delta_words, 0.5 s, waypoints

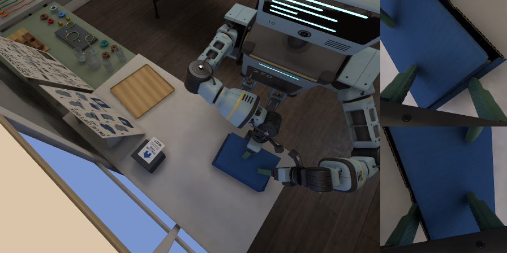R 250 786 226, -11 98 -16, -51 -19 -84, 70. L 333 808 136, -45 85 28, 89 44 12, 79. Base. Camera 915, -1 92 40, 100 1 0

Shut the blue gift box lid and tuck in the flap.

R right 6 down 24 away 14 tipaway 2 tipright 1 close 1 L left 1 down 6 tipaway 0 open 1 B500500500
